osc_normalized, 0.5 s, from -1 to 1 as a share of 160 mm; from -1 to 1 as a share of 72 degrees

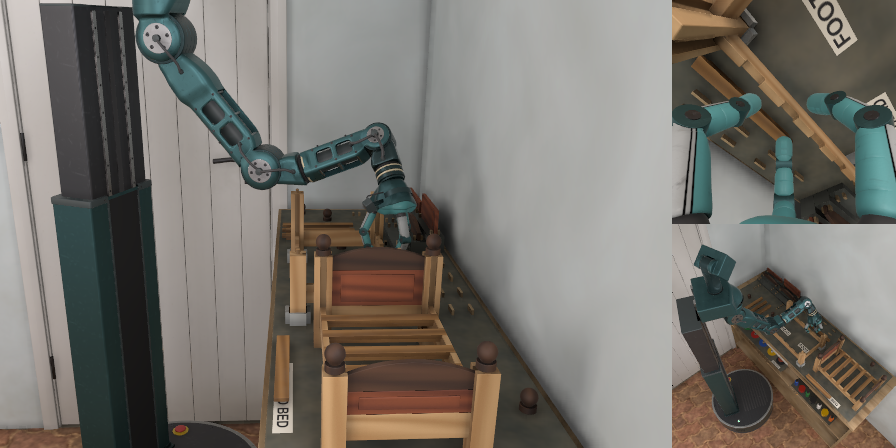R 583 37 121, 2 -4 -100, -66 75 -4, 51, tips 0 -34 152, 29 17 152, -29 17 153. Base. Camera 863 -1206 580, -30 91 -30, 95 32 2

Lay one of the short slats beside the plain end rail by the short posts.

[0.453, 0.125, -0.097, 0.017, 0.016, 0.126, 0.31, 0.000, 0.000, 0.000, 0.000, 0.000, 0.000, 0.000, 0.000, 0.000, 0.000, 0.000, 0.000]
